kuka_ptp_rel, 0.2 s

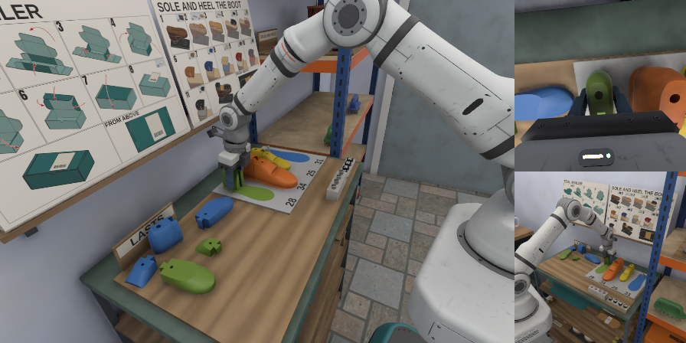R joints -9 49 83 1 39 -6, 710 107 42, 14 4 -99, 25 -97 0, 44. Torso joints 482. Base. Camera 145 565 501, 61 -61 -51, -73 -68 -7

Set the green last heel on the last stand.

PTP_REL {A1 0.01, A2 0.37, A3 -0.29, A4 0.01, A5 -0.06, A6 -0.01}
GRIP(34.7)
